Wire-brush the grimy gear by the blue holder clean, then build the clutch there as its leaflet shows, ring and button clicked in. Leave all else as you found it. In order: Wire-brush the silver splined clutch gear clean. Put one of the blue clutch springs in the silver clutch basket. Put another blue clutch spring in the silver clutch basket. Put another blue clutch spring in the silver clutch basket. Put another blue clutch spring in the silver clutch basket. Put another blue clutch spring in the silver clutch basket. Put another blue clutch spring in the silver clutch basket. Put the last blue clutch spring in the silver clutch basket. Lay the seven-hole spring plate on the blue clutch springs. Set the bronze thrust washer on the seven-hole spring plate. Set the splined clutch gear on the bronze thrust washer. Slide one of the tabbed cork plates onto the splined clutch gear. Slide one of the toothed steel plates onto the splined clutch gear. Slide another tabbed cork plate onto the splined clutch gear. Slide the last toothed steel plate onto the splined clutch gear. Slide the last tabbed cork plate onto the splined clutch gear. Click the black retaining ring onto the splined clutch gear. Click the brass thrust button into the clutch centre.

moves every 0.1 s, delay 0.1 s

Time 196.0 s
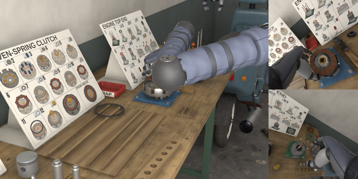C522 R594561655500600500430500571055t515512625i524581626m506582625r490540566l478539559e679555651 L521613551500600506592502460056t515500625i515405626m506455563r490457556l478458551e524576460

L501511500500500500500
L500506500
Lt502477500
hold
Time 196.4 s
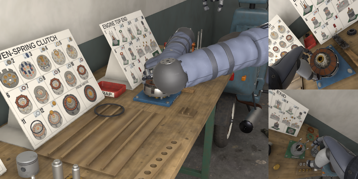C522 R594561656500600500430500571055t515512625i524581626m506582625r490540566l478539559e679555651 L521616551500600506591502460056t515500625i515405626m506455563r490457556l478458551e524577460

hold
Lt501489501i500511501
Lt499500500i499500500
Lt500501500i500499500
Lt500502500i500498500
Lt500502500i500498500
hold
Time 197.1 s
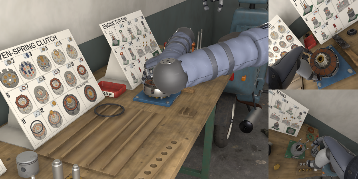C522 R594561656500600500430500571055t515512625i524581626m506582625r490540566l478539559e679555651 L521616551500600506591502460060t514503624i515402626m506455563r490457556l478458551e524577459

Lt500503500m500501504r500502504l500500502
Li500499500m500500506r500501504l500501503
L501496500t501502500m500500506r500502507l501502506
L501489500m500500506
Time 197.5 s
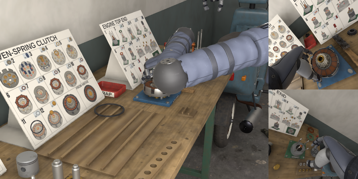C522 R594561656500600500430500571055t515512625i524581626m506582625r490540566l478539559e679555651 L521616551500600506592502460064t514506624i515400625m506456568r490458559l478459553e524576460

L500485500m500501505r500500503l500500503
L500483500m500501504r500500502l500500502
L500486500r500500502l500500502
hold
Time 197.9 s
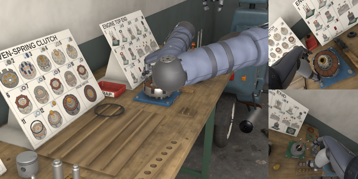C522 R594561656500600500430500571055t515512625i524581626m506582625r490540566l478539559e679555651 L521609551500600506592502460064t515507624i515400625m506456573r490459564l478460558e523575460

Lr500500502
Ll500501501
hold
Li500499500
Lt500502500i500498500
Lt500503499i500496499
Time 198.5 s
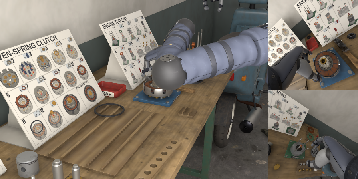C522 R594561656500600500430500571055t515512625i524581626m506582625r490540566l478539559e679555651 L521609551500600506592502460064t515507624i515400625m506457574r490459566l478461560e523574460

Lt500504499i500495499
Lt500503499
hold
hold
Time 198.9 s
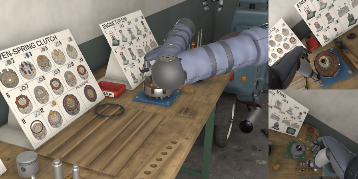C522 R594561656500600500430500571055t515512625i524581626m506582625r490540566l478539559e679555651 L521609551500600506592502460070t515511623i515396624m506457574r490459566l478461560e523574460

hold
hold
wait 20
L490502496500502500500t500487501i500508501
L478505491500504500500t500484500i500512501
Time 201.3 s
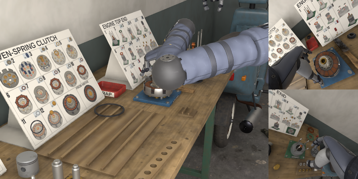C522 R594561656500600500430500571055t515512625i524581626m506582625r490540566l478539559e679555651 L519609551500600506591502459067t515509624i515398625m506457574r490459566l478461560e524574459

L468508486499508500500t500486498i500511500
L461510483499512500500t500490492i500506498
L455511481499515500500t501488485i500508489
L452512479498517501500t501490485i501512482
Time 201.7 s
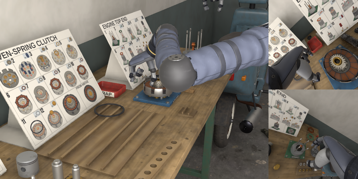C522 R594561655500600500430500571055t515512625i524581626m506582625r490540566l478539559e679555651 L502614544502600503583501444040t516490616i515413623m506457574r490459566l478461560e528570447

L451512478498518501500t501488490i501510484
L452512479499518501500t501486496i501509492
L454511481500516501500t501487499i501510499
L459510483499513501500t501493500i501509500e498499503
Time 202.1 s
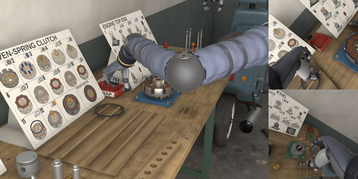C522 R594561656500600500430500571055t515512625i524581626m506582625r490540566l478539559e679555651 L481619534501600501565500424017t517474607i516427608m506457574r490459566l478461560e531569443

L468508486499509501500t499502499i500502499r500500499l501500499
L477505490500505502500t499507500i500503500r500501500l501500500
L488503494t500501500i500504500
Lt501498500
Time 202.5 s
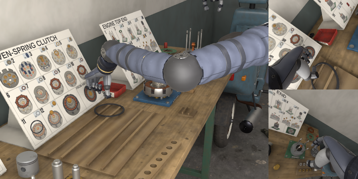C522 R594561656500600500430500571055t515512625i524581626m506582625r490540566l478539559e679555651 L470622530500600500558500418017t516476607i517433608m506457574r490460566l479461560e530569445

L500500500500500500500t501496500
Lt500499499i500502499
Lt500495498i501506497m500500498r500499498l500499498
L501501500t500500499i500501500m500500501r500499500l500499500
L501507501t501496499i501504499m500500499r500500498l500500499
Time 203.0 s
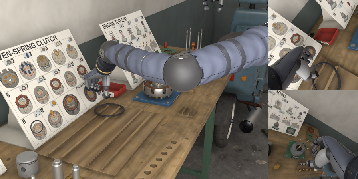C522 R594561656500600500430500571055t515512625i524581626m506582625r490540566l478539559e679555651 L470622530500600500558500418009t517471605i518438606m506457573r490460565l479461559e530569445

L500514501t500500501i499497501m500500502r500500501l500500501
L500517501m500500501
L500517501i499497501
L500514500
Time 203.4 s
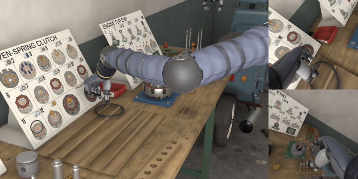C522 R594561656500600500430500571055t515512625i524581626m506582625r490540566l478539559e679555651 L470628530500600500558500418009t517470606i518436607m506457574r490460566l479461559e529571446

L501511500
hold
hold
L500500500
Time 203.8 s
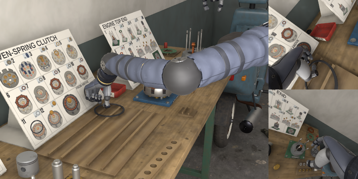C522 R594561656500600500430500571055t515512625i524581626m506582625r490540566l478539559e679555651 L470632530500600500558500418010t517470606i518435608m506457574r490459566l479461560e529572446

hold
Lt500496500i500504500
Li500505500
Lt500496500
Li501505500
Lt500498500i501505500
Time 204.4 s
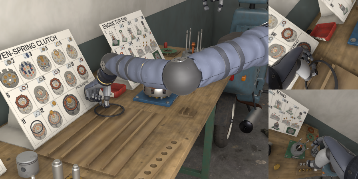C522 R594561656500600500430500571055t515512625i524581626m506582625r490540566l478539559e679555651 L470632530500600500558500418004t517467606i518440608m506457574r490459566l479461560e529572446

Li501505500
Lt500498500i500505500
Lt500497500i500505500
Lt500497500
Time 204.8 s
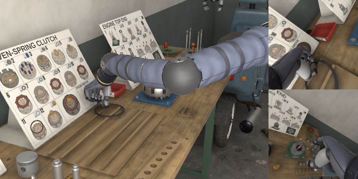C522 R594561656500600500430500571055t515512625i524581626m506582625r490540566l478539559e679555651 L470632530500600500558500418000t517464606i519446608m506457574r490459566l479461560e529572446

Lt500501500i500501499
L500500499t501498498i501503497m500500499r500500499l500500499
Li501504497m500500497r500500497l500500497
Lt501496498i501504498
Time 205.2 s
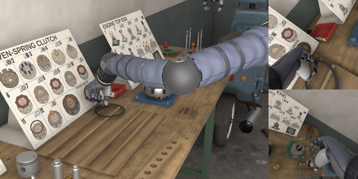C522 R594561656500600500430500571055t515512625i524581626m506582625r490540566l478539559e679555651 L470632530500600500558500418000t518464606i519447608m506457574r490459566l479461559e529572446

L500500500i500505498m500500497r500500497
Lt500495498i501505498m500500497r500500497l501499498
Lt500494497i501506497m500500497l501499498
Lt500493496i501507496m500500497r500500497l501499498
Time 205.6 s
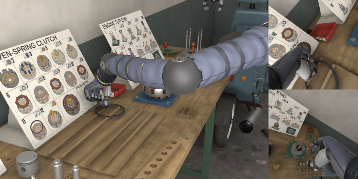C522 R594561656500600500430500571055t515512625i524581626m506582625r490540566l478539559e679555651 L470631530500600500558500418000t518464606i519447608m506457570r490459562l479460556e529572446

Lt500492496i501507496m500500497r500500497l500500498
hold
Lt501492496m500500497r500499497l500500498
L500500500
L500497500
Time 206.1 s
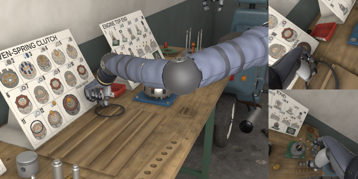C522 R594561656500600500430500571055t515512625i524581626m506582625r490540566l478539559e679555651 L470631530500600500558500418000t518464606i519447608m507457565r491459558l479460553e529572446

L500493500m500499498r499499499l500499499
L501486499
L502480498
L503474496
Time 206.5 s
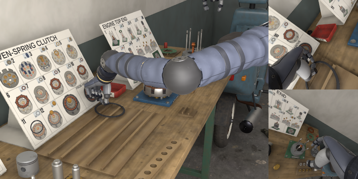C522 R594561656500600500430500571055t515512625i524581626m506582625r490540566l478539559e679555651 L471627530500600500558500418000t518465607i519448608m507456563r490458556l478459552e530570445

L505471494
L507471490
L508472488
L509475486i501504498m500499500r500499499l500500499
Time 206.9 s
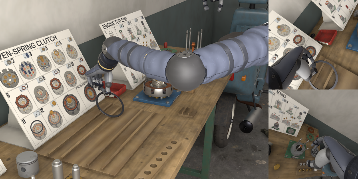C522 R594561656500600500430500571055t515512625i524581626m506582625r490540566l478539559e679555651 L473615526500600500558500418000t518464607i519449606m507456563r490458556l478459552e532566440

L510476486
L508475489t500491494i500503500
L507475495
L515478507
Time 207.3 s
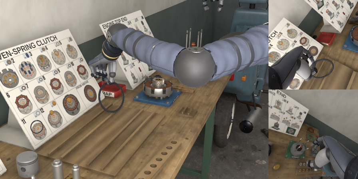C522 R594561655500600500430500571055t515512625i524581626m506582625r490540566l478539559e679555651 L477604521500600500558500418000t518463607i520450606m507455563r490457556l478459551e535562435

L525482519
L534485528
L539487533
L541489534
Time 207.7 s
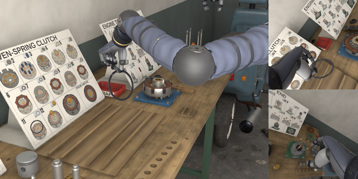C522 R594561656500600500430500571055t515512625i524581626m506582625r490540566l478539559e679555651 L489596530500600500558500418000t518463607i520450606m507455563r490457556l478459551e533563439

L541490534e486503521
L541491534
L541492534
L538494531
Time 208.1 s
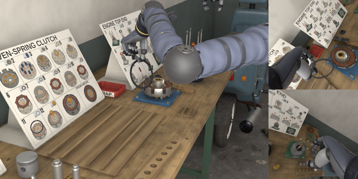C522 R594561656500600500430500571055t515512625i524581626m506582625r490540566l478539559e679555651 L507592545500600500558500418000t518463607i520450606m507455563r490457556l478459551e527565449

L534496528
L527499522
L519502515
L510502508
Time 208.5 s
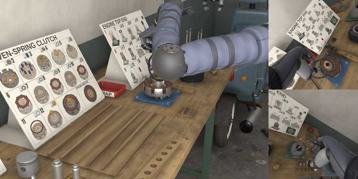C522 R594561656500600500430500571055t515512625i524581626m506582625r490540566l478539559e679555651 L521591557500600500558500418000t518463607i520450606m507455563r490457556l478459551e522567461

Lt500491494i500502501
hold
hold
L502507499
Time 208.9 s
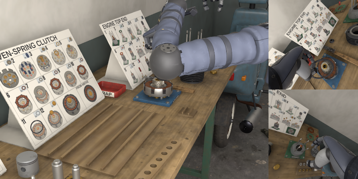C522 R594561656500600500430500571055t515512625i524581626m506582625r490540566l478539559e679555651 L523591558500600500558500418000t518463607i519450607m507455563r490457556l478459551e522567462

L504513498
L503515498
L500514499499500500500
L497512505498500499500
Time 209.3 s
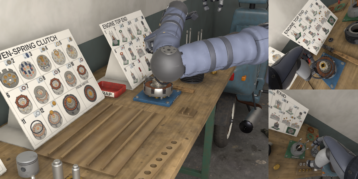C522 R594561656500600500430500571055t515512625i524581626m506582625r490540566l478539559e679555651 L524597557500600500558500418000t518463607i519450607m507455563r490457556l478459551e522569460

L494510511497500498500
L491513515496500497500e495502518
L489516517495500496500t501490493
L489518516494500496500
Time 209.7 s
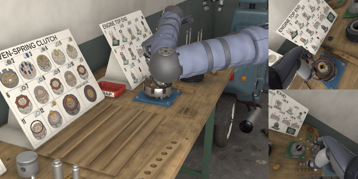C522 R594561656500600500430500571055t515512625i524581626m506582625r490540566l478539559e679555651 L521602562504600494558493419000t518463607i519449608m507455563r490457556l478459551e520571468

L491520514494500496500
L494518510495500497500t501491494i501505498
L497514506497500498500
L499508502
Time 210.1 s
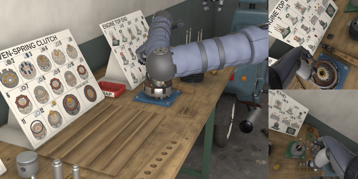C522 R594561656500600500430500571055t515512625i524581626m506582625r490540566l478539559e679555651 L517610567510598486557483420000t518462606i519447609m507455563r490457556l478459551e519574475

hold
hold
hold
L499505502498500499500t501492495i501507496
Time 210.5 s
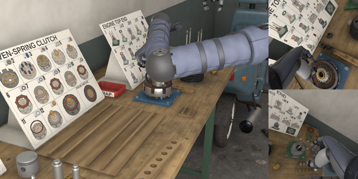C522 R594561656500600500430500571055t515512625i524581626m506582625r490540566l478539559e679555651 L517612568510598486557482420000t518462606i519447610m507455563r490457556l478459551e520574475

L498510503495500497500
L498513503494500496500
L498514502495500496500
L499512500496500497500
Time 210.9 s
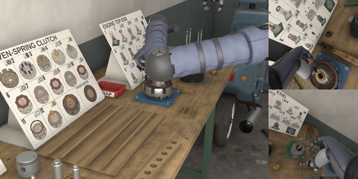C522 R594561656500600500430500571055t515512625i524581626m506582625r490540566l478539559e679555651 L517616568515597479556474421000t518462605i519446610m507455563r490457556l478459551e519576480

L500509500497500498500
L500505500498500499500
Lt501493497i502509495
hold
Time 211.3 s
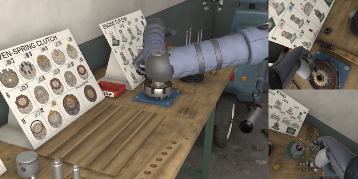C522 R594561656500600500430500571055t515512625i524581626m506582625r490540566l478539559e679555651 L516619568518595474555469423000t518462605i518446610m507455563r490457556l478459551e519577482

hold
Lt500497498i500505497
Lt500500499i499500500
Lt500501500i499498500
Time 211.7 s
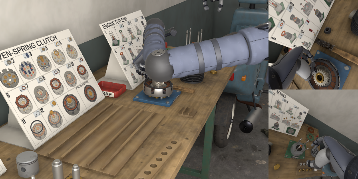C522 R594561656500600500430500571055t515512625i524581626m506582625r490540566l478539559e679555651 L516619568517595474555469422000t518462605i519446610m507455563r490457556l478459551e519577482

Lt500503500i500497500
Lt500504501i500496500
Lt500507502i499491499m500501503r500501502l500501501
Lt500504501i499493498m500501507r500503503l501502505
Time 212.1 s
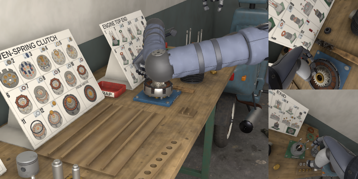C522 R594561656500600500430500571055t515512625i524581626m506582625r490540566l478539559e679555651 L516619568517595475555469422002t518466605i518442611m507455563r490457556l478459551e519577482

Li500496498m500502507r500502506l500501504
Li500500499m500501507r500501504l501502504
Li500501499m500500505l501501504
L501495499r500500502l501500504
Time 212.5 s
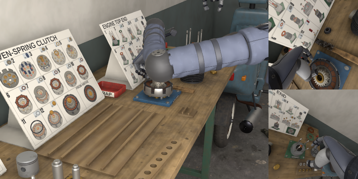C522 R594561656500600500430500571055t515512625i524581626m506582625r490540566l478539559e679555651 L516619568517595475555469422007t518469606i518437608m507457572r490460561l478461556e519577481

L502486498502500501500r500500502
L504482495505500503500r500500502l500500502
L508484489508500506500r500500502
L511487486511500508500r500500502
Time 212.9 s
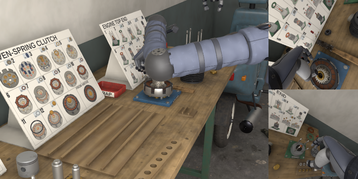C522 R594561656500600500430500571055t515512625i524581626m506582625r490540566l478539559e679555651 L518614567514597480556475421007t518469606i518437608m507456574r490460564l479461559e520575476

L512489484512500508500r500500502
L512491485510500507500
L511492487507500505500
L507494491505500503500
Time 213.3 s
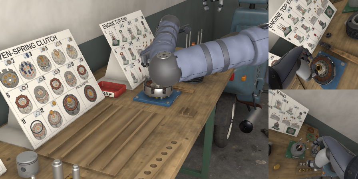C522 R594561655500600500430500571055t515512625i524581626m506582625r490540566l478539559e679555651 L522609561502600496558495419007t518469606i518437608m507456574r490460566l478461560e522574463

L503497496
hold
hold
hold
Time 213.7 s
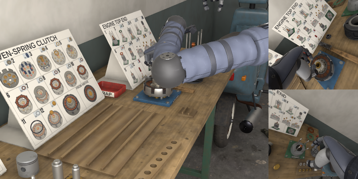C522 R594561656500600500430500571055t515512625i524581626m506582625r490540566l478539559e679555651 L524608559501600499558499418007t518469606i518437608m507456574r490460566l478461560e523573461

Lt500501501i500499502
Lt500507509i498491511
Lt501523517i497475517
Lt500532516i498466513
Lt499532508i500472505
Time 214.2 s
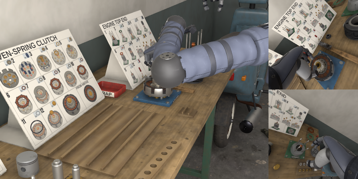C522 R594561656500600500430500571055t515512625i524581626m506582625r490540566l478539559e679555651 L524608559501600499558499418031t518483620i515419623m507456574r490460566l478461560e523573461

Lt498521501i501485499
Lt497511499i500493498
Lt498506499i500497499
hold
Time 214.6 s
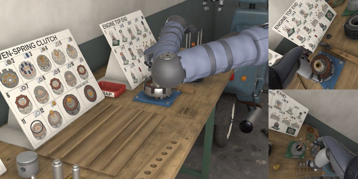C522 R594561656500600500430500571055t515512625i524581626m506582625r490540566l478539559e679555651 L524608559501600499558499418068t516511623i515399625m507456574r490460566l478461560e523573461

L500502500t500492501i500504500
L500506501i500508501
L500510501499500499500t500492501
L500511500t500495500i500505500
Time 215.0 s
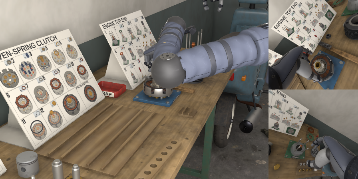C522 R594561656500600500430500571055t515512625i524581626m506582625r490540566l478539559e679555651 L524610559501600499558498418060t515504624i515403625m507456574r490460566l478461560e523574461

L500511500t500496501i500504501
L500510500t500498500i500502500
L500508500t500496500i500504500
L500506500t500492500i500508500m500500498r500500498l500499498
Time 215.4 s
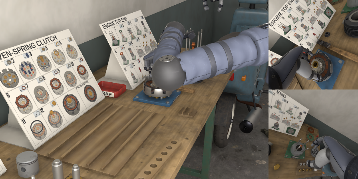C522 R594561656500600500430500571055t515512625i524581626m506582625r490540566l478539559e679555651 L524614560502600498558497418053t515500625i515407626m507456574r490460566l478461560e523576461

L500505500t500501500i500499500m500500501r500500501l501500500
L500505500i500496500r500500501
L500505500l500500501
L500506499
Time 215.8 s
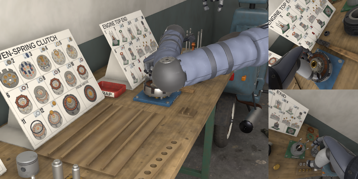C522 R594561656500600500430500571055t515512625i524581626m506582625r490540566l478539559e679555651 L523616560501600498558498418051t515498625i515409626m507456574r490460566l479461560e523576461

L500509499i500496499e500499498
L500511499t500503499
L500512499i500496499
L500514499i500495500
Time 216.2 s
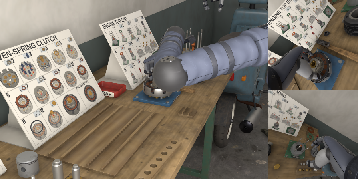C522 R595561655500600500430500571055t515512625i524581626m506582625r490540566l478539559e679556651 L524617560500600500558500418050t515498625i515409625m507456575r490460566l478461560e524576460

Lt499504499
Lt500505499i501494500
L499513499
Lt500506500
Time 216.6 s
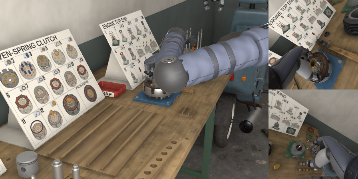C522 R595561655500600500430500571055t515512625i524581626m506582625r490540566l478539559e679556651 L524617560499600502558502418050t515497624i514409626m507456575r490460566l478461560e524576459

Lt500507500i501493500
Li501493499
L499510499t500508499
L499504499i502492499
L499496499t500509499i502492499
L500489499t500510499
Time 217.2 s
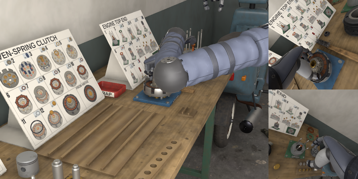C522 R594561656500600500430500571055t515512625i524581626m506582625r490540566l478539559e679556651 L524617560500600500558500418054t515500625i515405626m507456575r490460566l478461560e524576460

L500482500t501500500
L501481500t500495500i499502500
L500485500i499505500
hold
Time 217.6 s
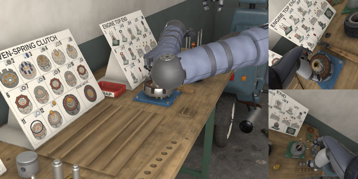C522 R594561656500600500430500571055t515512625i524581626m506582625r490540566l478539559e679555651 L524610559501600498558498418058t515502624i516402625m507456575r490460566l478461560e523573461

L500499500i499503500
hold
hold
L506493505500501500500t500491500i500510500
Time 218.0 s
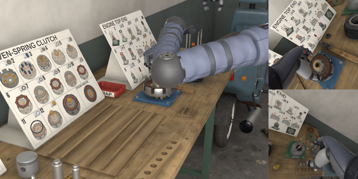C522 R594561656500600500430500571055t515512625i524581626m506582625r490540566l478539559e679556651 L524609559501600498558498418054t515500624i515406625m507456575r490460566l478461560e523573461

L512487512500503500500t500486500i500514500
L520486520501504501500t500486500i500513500
L527487526501505501500t500488500i500511500
L532489531500507500500t500497500i500505500e493500542
